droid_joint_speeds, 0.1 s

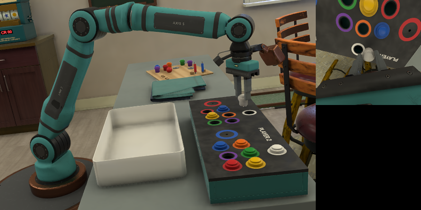R joints 29 27 74 0 80 -49, 811 -419 866, 0 0 -100, -35 94 0, 33. Base. Camera 393 -1473 1238, 11 94 -32, 98 -16 -12

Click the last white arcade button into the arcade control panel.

[0.04, 0.06, -0.04, 0.00, -0.02, -0.04, 1.00, 0.000, 0.000, 0.00]
